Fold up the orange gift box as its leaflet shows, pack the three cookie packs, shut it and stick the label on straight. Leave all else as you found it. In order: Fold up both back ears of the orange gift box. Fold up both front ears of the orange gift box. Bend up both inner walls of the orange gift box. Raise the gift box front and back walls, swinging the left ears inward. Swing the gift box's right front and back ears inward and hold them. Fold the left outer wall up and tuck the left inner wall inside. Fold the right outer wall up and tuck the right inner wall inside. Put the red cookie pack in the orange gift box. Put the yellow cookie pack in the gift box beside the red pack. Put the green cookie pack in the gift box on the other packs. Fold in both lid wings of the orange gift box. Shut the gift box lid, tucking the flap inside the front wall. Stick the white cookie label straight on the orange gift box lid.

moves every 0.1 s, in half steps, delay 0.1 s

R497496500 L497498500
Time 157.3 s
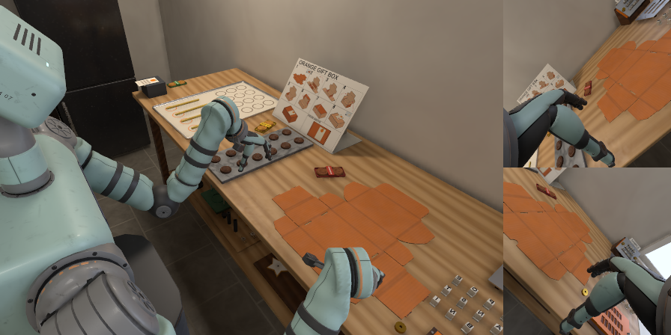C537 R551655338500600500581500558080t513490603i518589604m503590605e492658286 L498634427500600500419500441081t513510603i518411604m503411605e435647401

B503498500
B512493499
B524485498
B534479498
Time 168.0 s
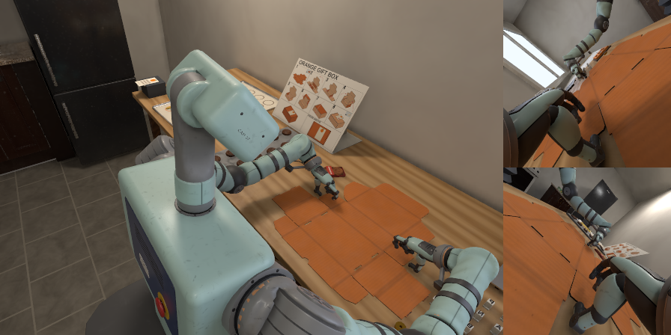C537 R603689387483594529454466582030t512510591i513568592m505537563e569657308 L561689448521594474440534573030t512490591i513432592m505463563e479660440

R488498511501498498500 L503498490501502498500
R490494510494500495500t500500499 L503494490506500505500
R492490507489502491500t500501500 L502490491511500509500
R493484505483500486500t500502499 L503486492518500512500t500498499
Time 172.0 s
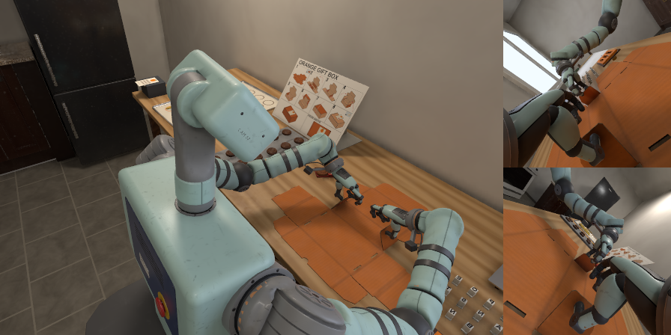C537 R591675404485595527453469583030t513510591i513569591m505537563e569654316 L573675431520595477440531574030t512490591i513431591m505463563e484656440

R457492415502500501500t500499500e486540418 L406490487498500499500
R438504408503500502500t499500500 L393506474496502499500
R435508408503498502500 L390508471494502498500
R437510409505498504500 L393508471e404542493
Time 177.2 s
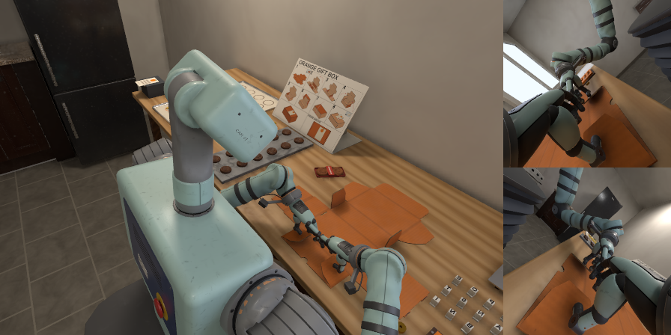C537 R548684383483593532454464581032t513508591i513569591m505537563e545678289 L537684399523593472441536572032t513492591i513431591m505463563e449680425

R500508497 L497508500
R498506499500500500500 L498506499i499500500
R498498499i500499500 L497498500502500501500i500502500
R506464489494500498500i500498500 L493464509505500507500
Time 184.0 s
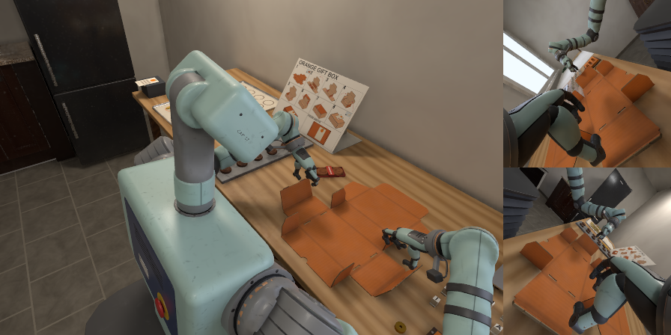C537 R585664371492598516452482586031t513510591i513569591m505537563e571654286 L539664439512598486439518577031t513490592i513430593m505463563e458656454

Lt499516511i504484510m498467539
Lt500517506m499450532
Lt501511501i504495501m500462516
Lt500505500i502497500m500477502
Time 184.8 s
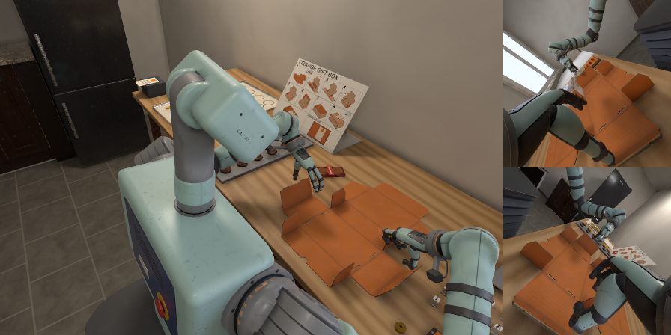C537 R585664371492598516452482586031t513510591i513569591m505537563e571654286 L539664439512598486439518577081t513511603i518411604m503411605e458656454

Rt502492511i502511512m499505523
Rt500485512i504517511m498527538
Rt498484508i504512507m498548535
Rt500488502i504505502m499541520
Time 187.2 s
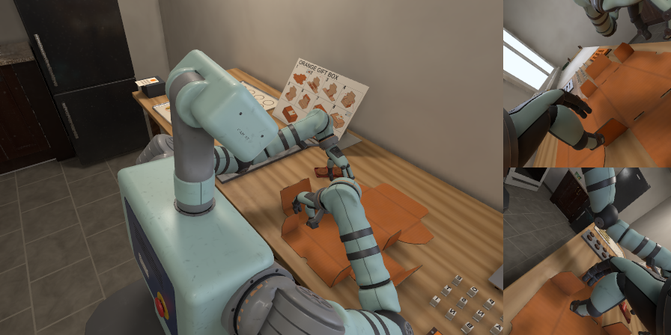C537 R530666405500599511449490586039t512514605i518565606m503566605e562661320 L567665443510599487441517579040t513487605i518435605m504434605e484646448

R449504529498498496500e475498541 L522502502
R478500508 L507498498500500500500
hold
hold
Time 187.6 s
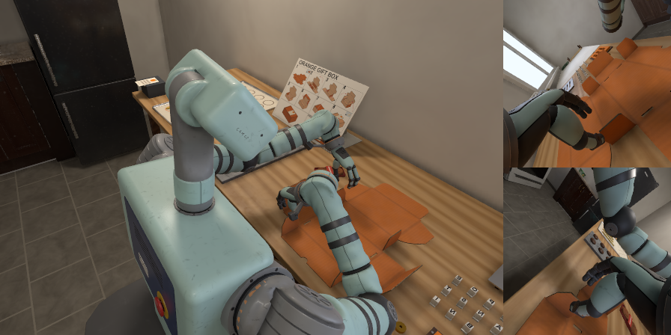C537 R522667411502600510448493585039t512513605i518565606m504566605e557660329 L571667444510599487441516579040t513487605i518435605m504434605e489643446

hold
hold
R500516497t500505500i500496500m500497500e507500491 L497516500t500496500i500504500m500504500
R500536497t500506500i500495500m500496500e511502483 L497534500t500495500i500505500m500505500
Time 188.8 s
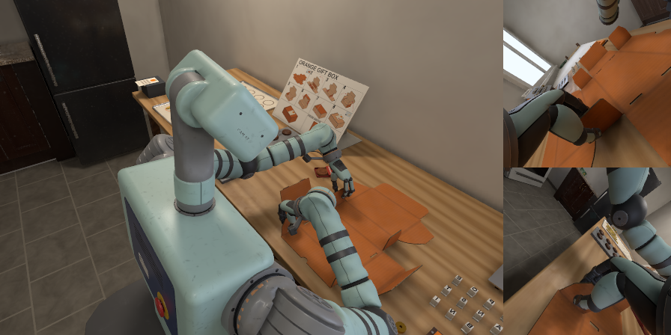C537 R522680411502599510448492585016t513524605i518551606m504556606e556664323 L571679444510599487441516579016t513476605i517449606m504447605e488648443

Rt500505500i500494500m500495500 Lt500495500i500506500m500505500
Rt500505500i500493500m500494500 Lt500495500i500506500m500505500
Rt500505500m500494500 Lt500495500i500506499m500505500
Rt500505500m500494500 Lt500495500i500504499m500505500
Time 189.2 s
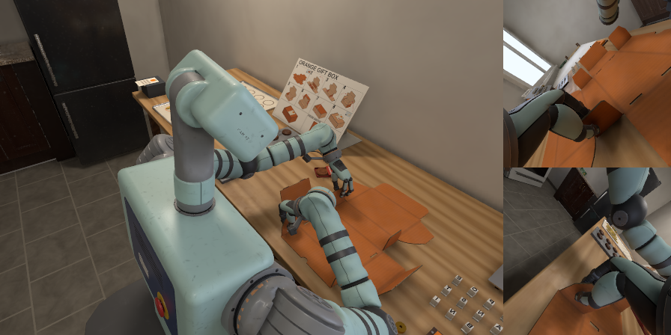C537 R522680411502599510448492585004t513530605i518544606m504549606e556664323 L571679444510599487441516579005t513471605i518455606m504453605e488648443

Rt500501500m500494500 Lt499495500m500505500
Rt501509496i499493497m500498498 Lt500491497i499506498m500502499
R501496498501502498500t502518492i499487494m500496496 L497496498t502483493i499513495m500504497
R504490501t503525488i498483492m500495495 L495490493501500498500t503476488i498517492m500506495
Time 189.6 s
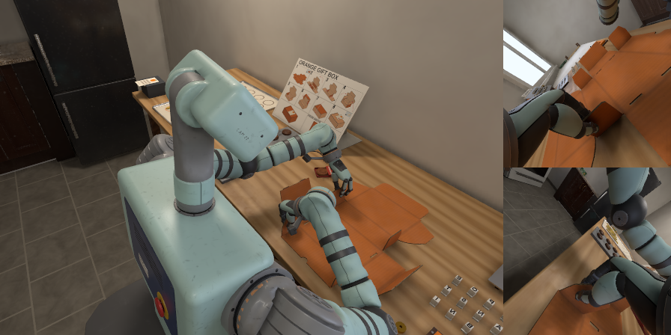C537 R522680411502599510448492585000t513531605i518543605m504544605e556664323 L571679444510599487441516579000t513468605i518457606m504456606e488648443

R508484503502500497500t503523489 L490484490t503478489
R512482507504500495500m500494497 L483480486501500498500t503475488i495518491m501508496
R517480511503500492500t502522490 L481480485501500498500m501508497
R524482519505500491500 L482482488501500498500
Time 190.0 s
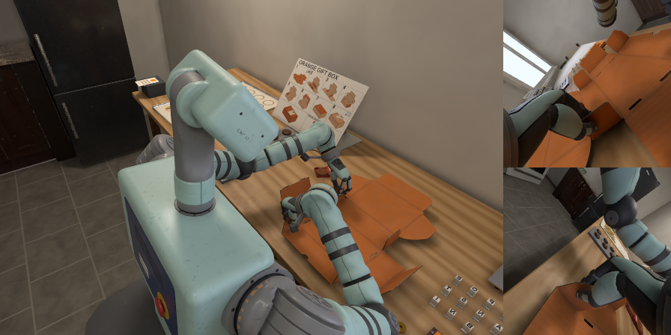C537 R524677412504599512448492585000t514533604i519542606m503545605e557663324 L569676442511599488441516579000t512468604i518458605m504457604e486650444

R531484525506500492500 L483484492501500498500
R537486527505500494500 L485488493501500498500
R539488528506500492500 L486490492
R539494528506500492500e499492514 L486492492501500498500
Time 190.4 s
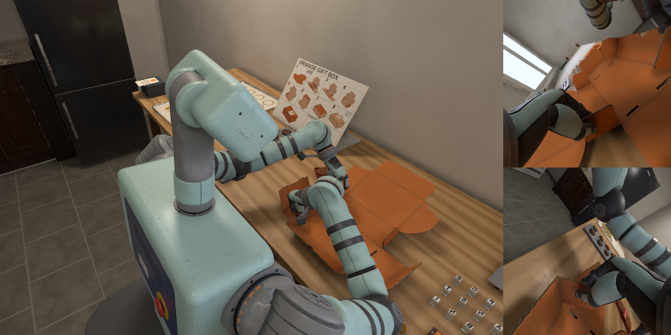C537 R531674417509598515448492585000t515533604i519542606m503545605e559660327 L566674441513599490441516579000t511468604i518459605m503457605e482651445

R539496528506500492500 L483494492t507475489
R538498530505500491500 L483498492500500497500
R536500529505502491500t500522490 L485500493
R537504527506502492500e508484509 L485504493501502498500
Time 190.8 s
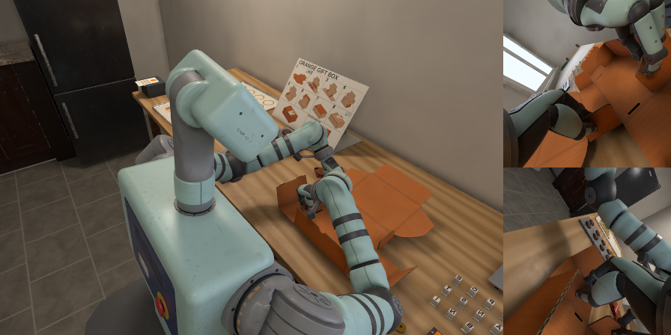C537 R539674424514597518447492585000t515533604i519543606m503545605e560658330 L563674440515598490441517579000t511468604i518459605m503457605e479654446

R536506526506500492500e517478508 L488508493
R533506523506500492500e511482509 L489508494501500498500
R532510520505500494500t498521490i497482491 L488514496t509475488
R525510517504500495500 L489514494
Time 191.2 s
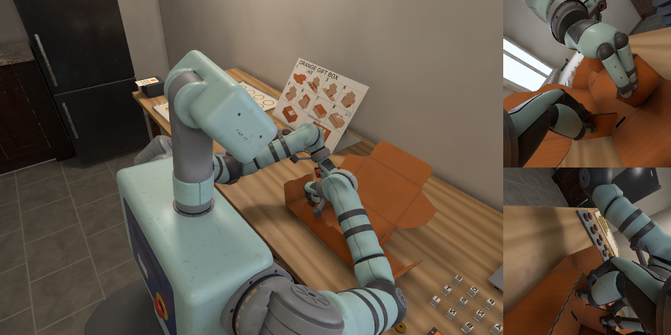C537 R545675429518596521447492584000t515533604i519543606m503545605e562654332 L561675440517598492442517580000t509467604i518459605m503456605e476656446

R518508512504500495500 L489512491500500500500
R514506508504500495500 L487510490t511475488
R512506504504502495500 L487508490
hold
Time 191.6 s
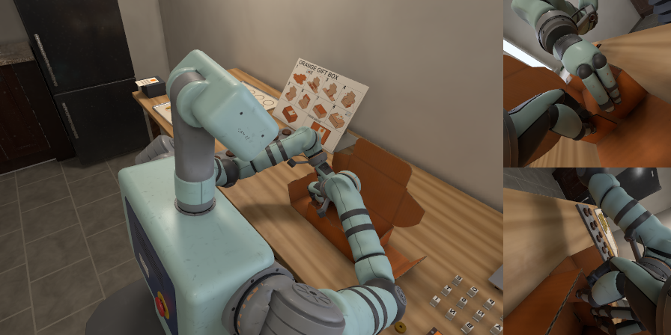C537 R549677432520595523447491584000t514533604i518543606m503544604e561654333 L560678439517598492442517580000t509467604i518459605m503456605e474658445

hold
Lt513475488
hold
Rt498516493i499486494m501496498
R506502499t499506498i500495498m500499499 L497498495
R504502498t500499500i501500500m500501500 L497502495
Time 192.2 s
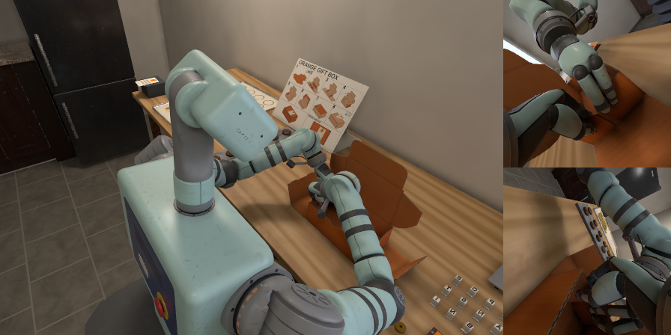C537 R549677432521595523447491584000t514533604i517543606m503544605e561654333 L559678439517598492442517580000t509467604i518459605m503456605e473659445

R501500498t500499500i501501500 L498504496t514474488
Rt500498500i500501500m500502500 L498504496
R498498496t500498500i500502500m500502500
R495490493t499494500i500507500m500506500
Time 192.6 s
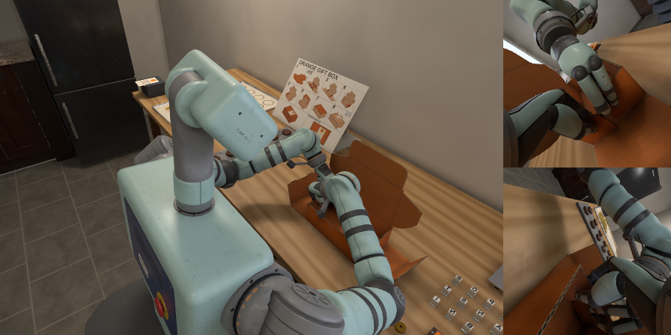C537 R549678432522595523447491584001t514531604i517545606m503546605e561654332 L559678438518598492442517580000t510467604i518459605m503456605e473659445

R487454487t499489500i500517499m500511500
R480418477501500498500t499484500i500517499m500514500
R489422453501500493500t499486500i500515499m500514500 Lt514474487
R502444427502502488500t499492500m500509501
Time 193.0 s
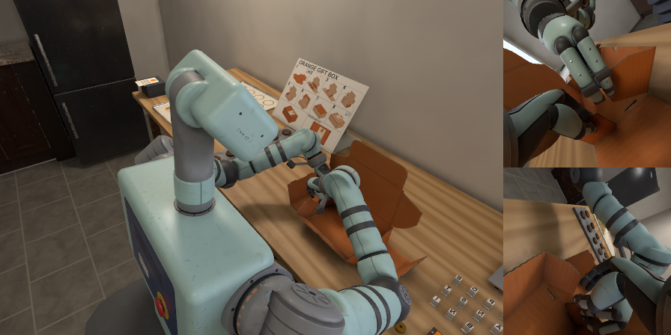C537 R547669429523594524447491584023t513521604i518558605m503556605e564651332 L559678438518598492442517580000t510467604i518459605m503456605e473659445

R512462407501502486500i500503500 L500506497
R519476395502502484500t500499500e531506420
R524486392502504481500
R530494394503504480500
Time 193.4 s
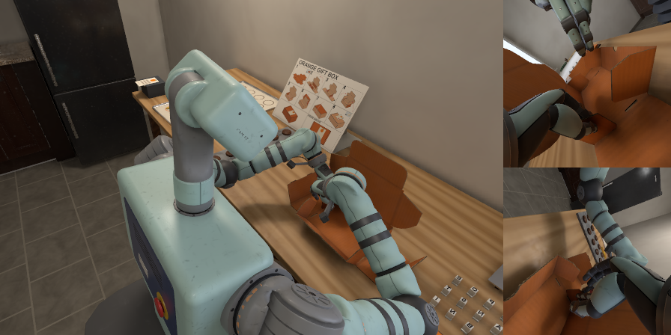C537 R549660410533591525448495585039t513513604i518566605m503565606e571650319 L559678438518598492442517580000t511468604i518459605m503456605e473659445

R535502398503504477500
R537508399503504474500e503508393
R536516409504504472500e490514397
R532524424505506471500e479518407
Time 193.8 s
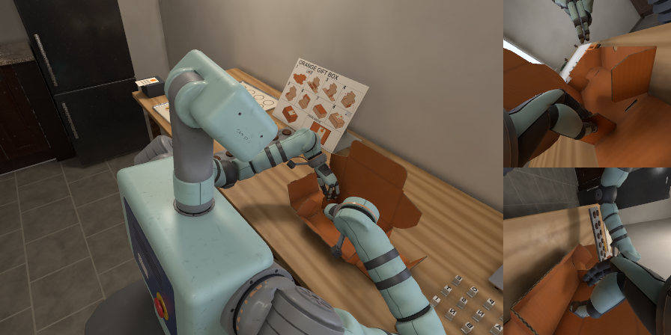C537 R557660388549583527450501586039t513513604i518565605m503565606e574651296 L559678438518598492442517580000t511468604i518459605m503457605e473659445

R523538455505506468500e468532437
R511544483503506467500e461542469
R502528497502504478500
hold
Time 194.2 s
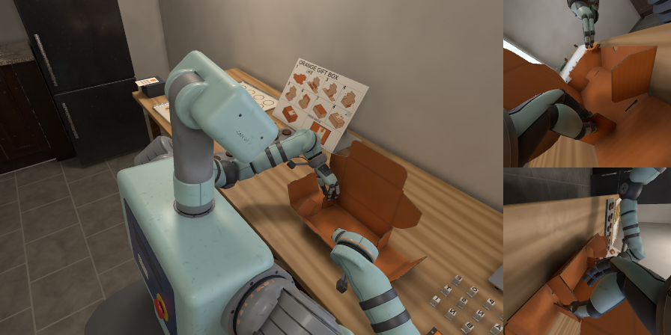C537 R562667377568568528455509589039t513513604i518565605m503565606e567658282 L559678438517598492442517580000t511468604i518459605m503457605e473659445

R498500499
hold
R503500502 L497504500
R518510512 Le503506492
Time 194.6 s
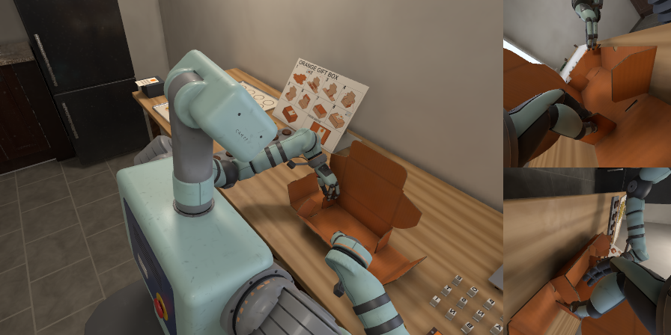C537 R562668377570566527455510589039t513513604i518565605m503565606e566659281 L559678438517598492442517580000t511467604i518459605m503457605e473659445

R534524525
R539536525
R534544525
R533546523
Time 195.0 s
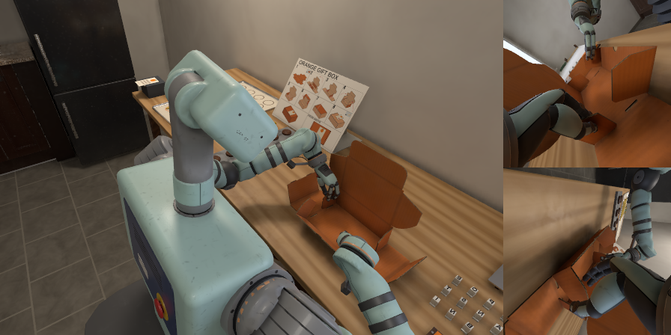C537 R569674381570566527456510589039t513513604i518565605m503565606e566659282 L559678438517598492442517580000t511467604i518459605m503457605e474660444

R533542523
R531522522
R528504520
R526496518
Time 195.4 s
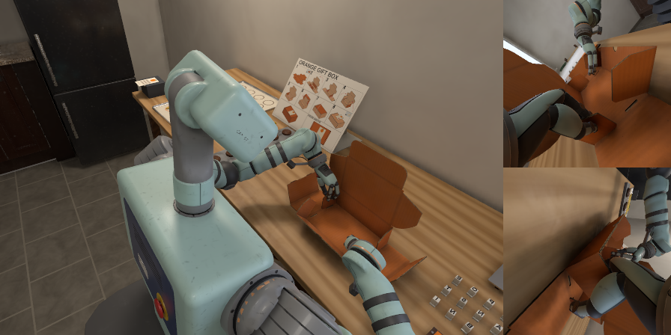C537 R577682386570566527456510589039t513513604i518565605m503565606e566660283 L559678438517598492442517580000t511467604i518459605m503457605e474660444

R526496518
R528502520
R528506520 Lt513474487i498519490
R523510516
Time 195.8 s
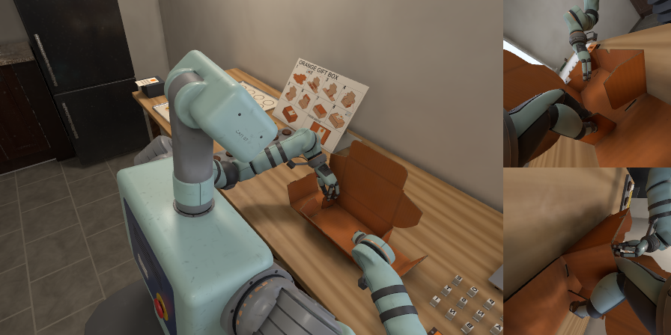C537 R583682390570566527455510589039t513513604i518565605m503565606e569658287 L559678438517598492442517580000t511467604i518459605m503457605e474660444

R520512513501500498500
R517514511504500495500
R514514508505500491500
R509512505
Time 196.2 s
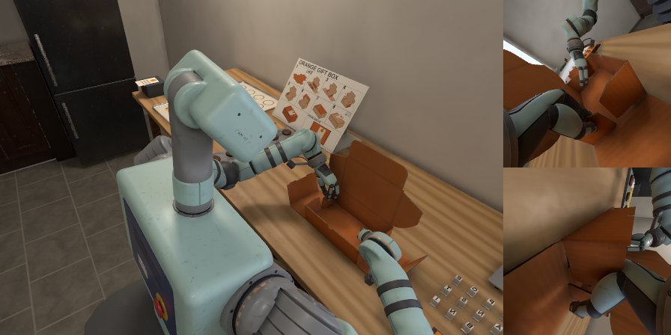C537 R588684394570566528455510589039t513513604i518565605m503565606e570657290 L559678438517598492442517580000t511467604i517459605m503456605e474659444

hold
Rt500500501
hold
Ri500497500m500497499
Rt500501500i500495501m500494500
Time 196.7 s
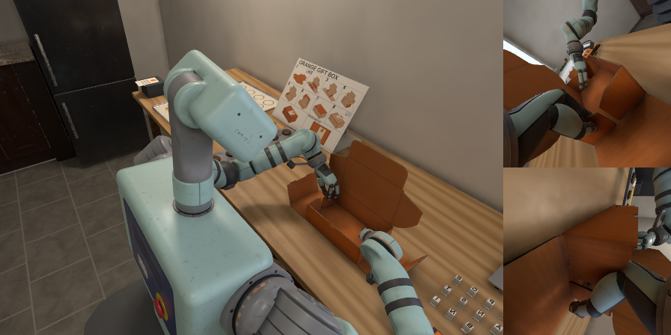C537 R589685395570566527455510589040t513513605i518565605m503565606e570657290 L559678438517598492442517580000t511467604i517459605m503456605e474660444

Ri500496500
Ri500495500m500495500
Ri500494500m500495500
Rm500495500
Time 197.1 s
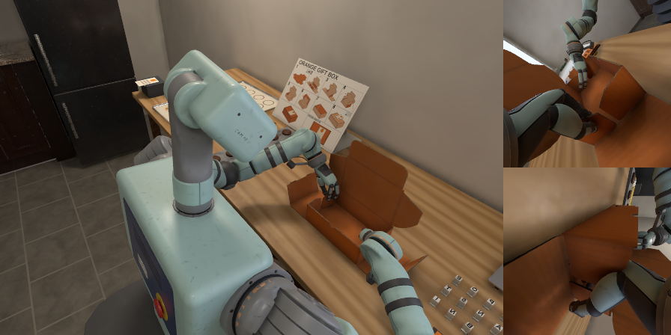C537 R589685395570566527456511589034t513513605i518561605m503559605e570657290 L559678438517598492442517580000t511467604i517459605m503456605e474660444

Ri500494500m500495500
Ri500494500m500495500
Ri500494500m500495500
Ri500494500m500495500
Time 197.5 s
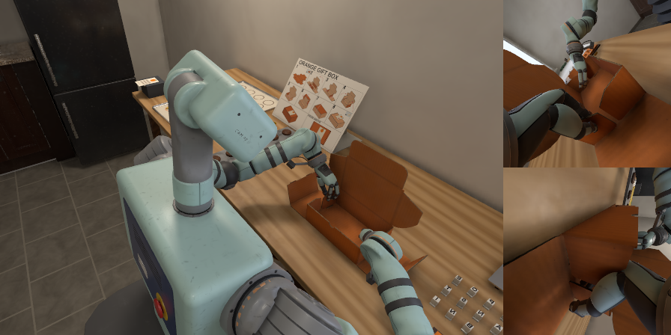C537 R589685395570566527456511589027t513513605i518553606m503553605e570657290 L559678438517598492442517580000t511467604i517459605m503456605e474660444

Ri500494500m500494500
Ri500493500m500494500
Ri500493500m500494500
Rt500505499i500497499m500499499
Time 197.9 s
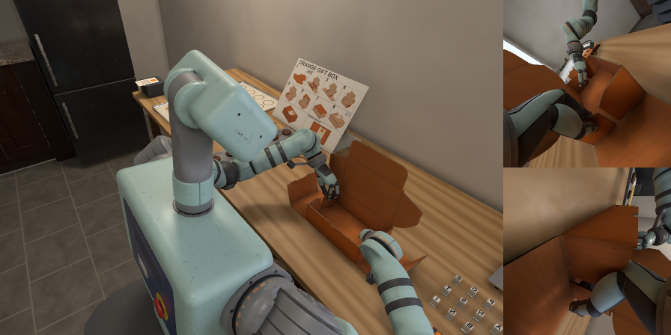C537 R589685395570566527456511589021t513513605i518547606m503547606e570657290 L559678438517598492442517580000t511467604i517459605m503456605e474660444

Rt500512498i500495497m500499498
Rt501520496i499492495m500497497
Rt502524493i499488493m501494497
Rt502517495i499489493
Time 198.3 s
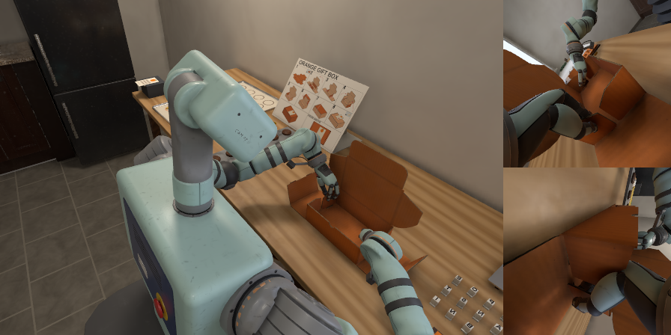C537 R589685395570566527456510589005t513523603i517538604m503544604e570657290 L559678438517598492442517580000t511467604i517459605m503456605e474660444

Rt502516495i499486493m500494498
Rm500494498
hold
Rt502517494
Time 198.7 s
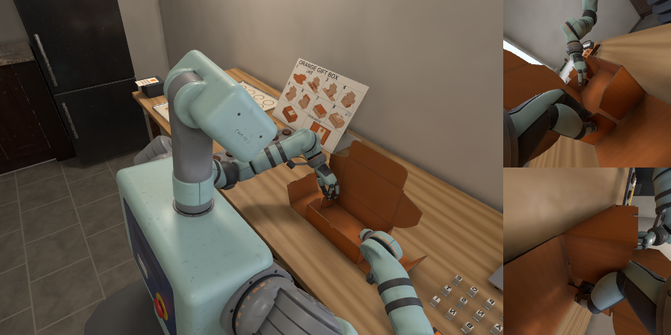C537 R589685395570566527455510589000t513527603i517537603m503540603e570657291 L559678438517598492442517580000t511467604i517459605m503456605e474660444

hold
Lt510480492i499514494m500506497
Lt504493498i500505498m500502499
Lt500501500i500499500m500499500
L500502500t500501500
L498500499t501501500i500498500m500498500
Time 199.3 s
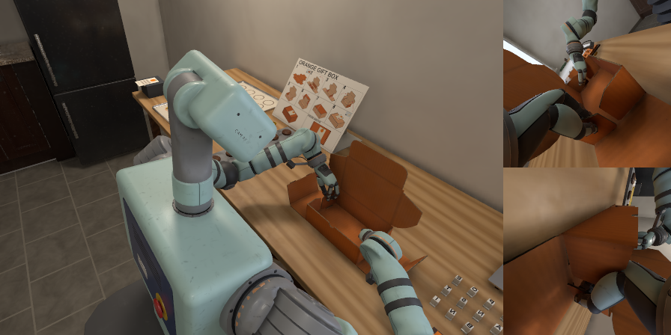C537 R589685395570566527455510589000t513526603i517537603m504540603e570657290 L559679438517598492442517580000t511469605i518458605m503456605e474660444

Lt501501500i500495501m500497500
Ri499488494m500494497 L500496497t502504499i500490500m500494500
L498478496t502510499i500482500m500489500
L497460498t502515500i500480499m500486500
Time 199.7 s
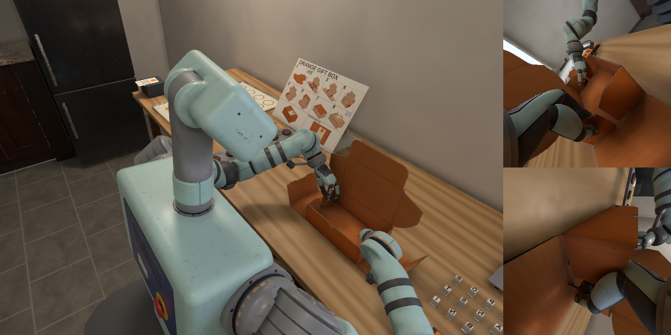C537 R589685395570566528455510589000t512526603i517537603m503539603e570657290 L559679438517598492442517580005t511472605i517456606m503452605e473660444

R501508496 L494456498t501517500i500480499m500483500
L490456500t500517500i500482500m500482500
L485458503497502500500t500518500i500483500m500481500
Ri499489494m502493495 L479464507492502501500t500518500i500483500m500482500
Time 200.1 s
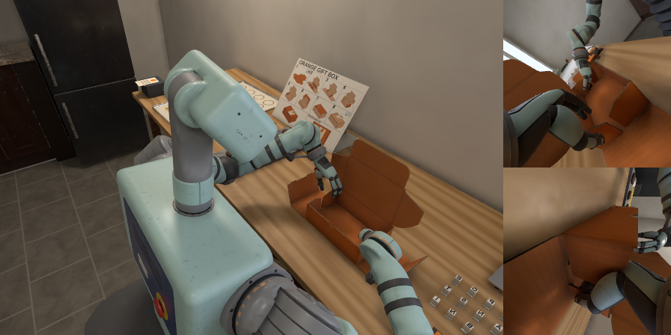C537 R589684395570566528455510589000t512526603i517536603m502539604e570657290 L557670438517598492442517580044t513489604i517432605m503434605e473656447

L474470510488502503500t500516499i500486500m500482500
L469472514486502502500
L468478518487502500500i500495499
L469486519487502497500
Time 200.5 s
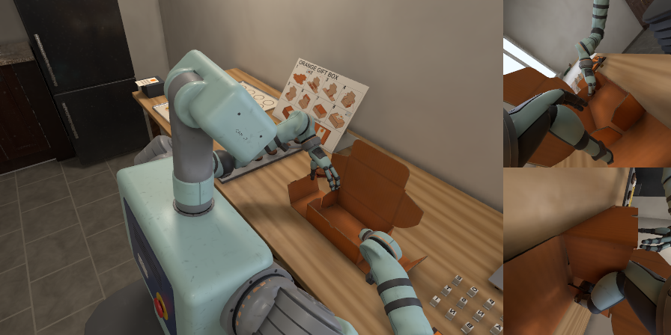C537 R589684395570565528455510589000t512526603i517536603m505538603e570657290 L552663440516597484443522579081t512509604i517414605m503412606e469653452

L470492525487502494500
L470496528488500493500
Ri499490495 L472500529488500493500e478512498
L473504527488500493500
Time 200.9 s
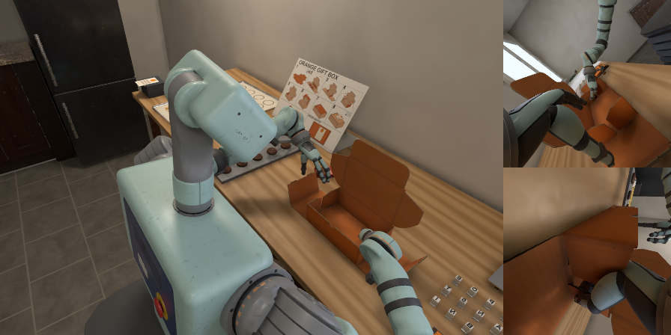C537 R589684395570565528455510589000t512526603i517536603m505538602e570657290 L545661446519595474445532577081t512510603i517411604m503410605e463654454

L476506524487500490500
L478510521487500490500
L485512516489500491500
L490516510489500491500
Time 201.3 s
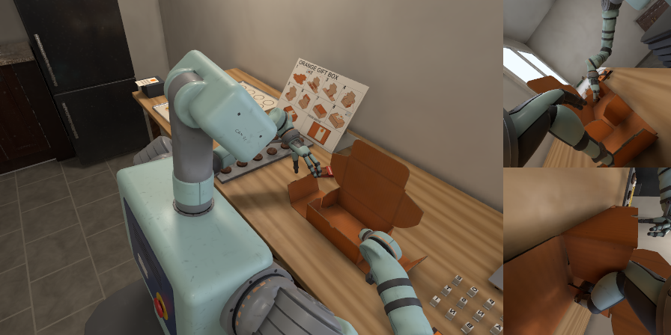C537 R589684395570566528455510589000t512526603i517537603m505538602e570657290 L540663451526590465447544573081t512510603i517411604m503410605e459657453

L495518503489500491500
L498522499488500493500
Rm500493495 L500524497486500492500
L501524496487500490500
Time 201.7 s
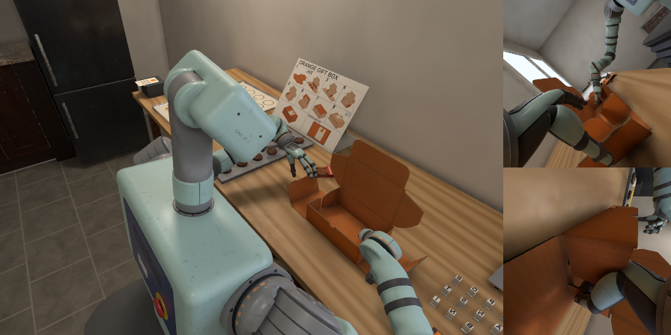C537 R589684395570566528455510589000t512526603i517537603m505538602e570657290 L539667453532585457450553569081t512510603i517411604m503410605e457660451

L510530487489500491500
L520538478489500491500
L524540473487500490500
L521536473489500491500
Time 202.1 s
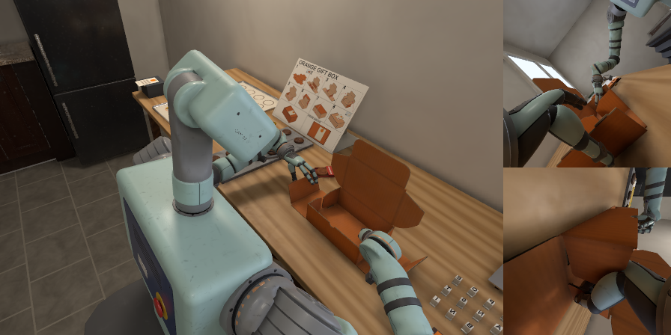C537 R588685395570566528455511589000t512526603i517536603m503538602e570657290 L541674450537577449455563563081t512510603i517411604m503410605e459664446

L514522483494500495500
hold
hold
hold
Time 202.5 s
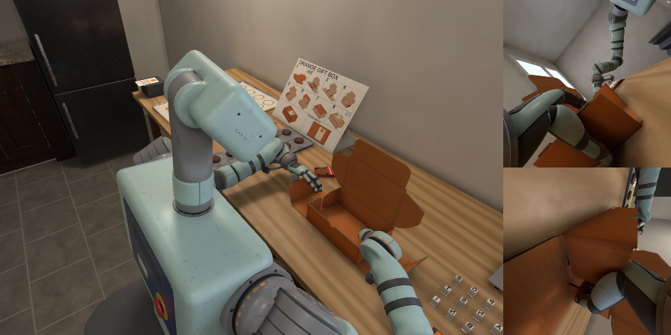C537 R588684395570566528455511589000t512526603i517536603m503538602e570657290 L544680447540573445458569559081t512510603i517411604m503410605e462667442

hold
Lt501501500
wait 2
Ri499491496 L512498494498502499500
L523498493497504498500
L518496494
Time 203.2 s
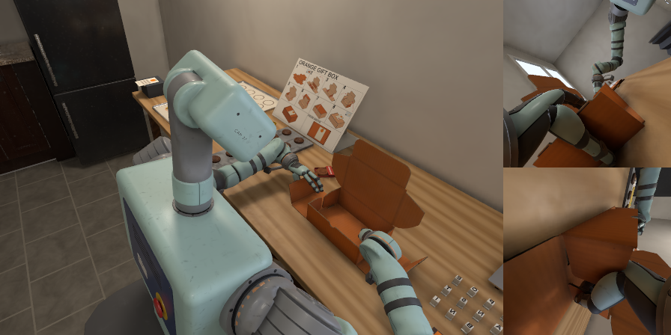C537 R588684395570566528455511589000t512526603i517536603m503538602e570657290 L546679446540572444459569559081t514510603i517411604m503410605e463666442

Ri498493496 L509490495t499501500
L506476492t498499500
L506462489
Ri497495497 L508456483t498496501
